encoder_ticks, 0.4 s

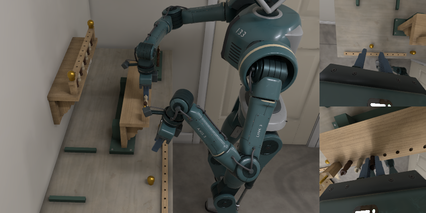R joints 78 10 -86 85 78 -91 74, 452 24 189, 0 0 -100, 1 -100 0, 14. L joints 10 35 9 129 44 -115 10, 396 329 224, 35 -5 -94, -17 -99 -1, 36. Torso joints 483. Base. Camera 376 1169 1094, 1 -77 -64, -100 -3 2
2935,2157,1072,3010,2935,1015,2891,14,2166,2447,2146,3516,2547,738,2156,36,483,0,0,2048

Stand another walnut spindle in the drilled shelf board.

2930,2156,1069,3009,2929,1018,2892,0,2168,2447,2146,3514,2548,737,2156,36,483,0,0,2048
